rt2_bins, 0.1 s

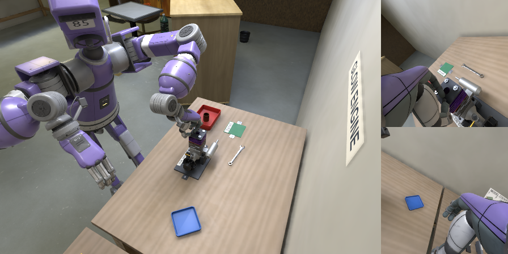R 428 -272 262, 0 0 -100, 100 -1 0, 69, tips 15 5 125, 21 89 125, 4 89 126, -12 89 122. L 474 89 158, 0 0 -100, -18 -98 0, 5, tips 18 -33 106, 18 -61 108, 6 -43 74, -10 -40 66. Base. Camera 876 -426 796, -46 58 -68, 79 61 -1

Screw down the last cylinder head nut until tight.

0 128 128 128 128 128 128 71 128 128 128 128 128 128 128 128 128 128 128 128 128 128 127 128 128 128 255 128 123 128 129 133 127 128 128 128 128 128 128 128 128 128
